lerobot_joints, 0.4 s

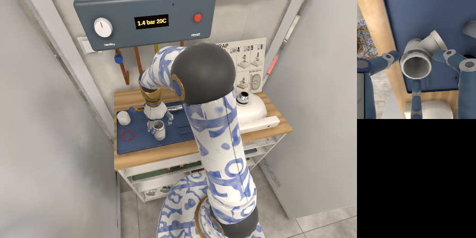R joints -27 24 -4 110 2 46 53, 455 171 103, 0 -1 -100, 86 -51 1, 65, tips 0 -40 147, 35 20 146, -35 20 146. Torso joints 497. Base. Camera 14 141 713, 60 -9 -80, -14 -99 0
{"j1.pos": -27.3, "j2.pos": 23.9, "j3.pos": -4.4, "j4.pos": 109.6, "j5.pos": 1.9, "j6.pos": 46.5, "j7.pos": 52.8, "grip.pos": 46, "thumb_x.pos": 0.0, "thumb_y.pos": -40.3, "thumb_z.pos": 146.6, "index_x.pos": 35.5, "index_y.pos": 20.3, "index_z.pos": 146.4, "middle_x.pos": -34.7, "middle_y.pos": 20.3, "middle_z.pos": 146.5, "t1.pos": 496.7, "forward.pos": 0.0, "left.pos": 0.0, "turn_left.pos": 0.0}

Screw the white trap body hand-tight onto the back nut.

{"j1.pos": -27.3, "j2.pos": 23.8, "j3.pos": -4.4, "j4.pos": 109.7, "j5.pos": 1.9, "j6.pos": 46.5, "j7.pos": 52.8, "grip.pos": 35, "thumb_x.pos": 0.0, "thumb_y.pos": -31.4, "thumb_z.pos": 146.6, "index_x.pos": 28.7, "index_y.pos": 16.8, "index_z.pos": 146.4, "middle_x.pos": -27.9, "middle_y.pos": 16.2, "middle_z.pos": 146.5, "t1.pos": 496.8, "forward.pos": 0.0, "left.pos": 0.0, "turn_left.pos": 0.0}
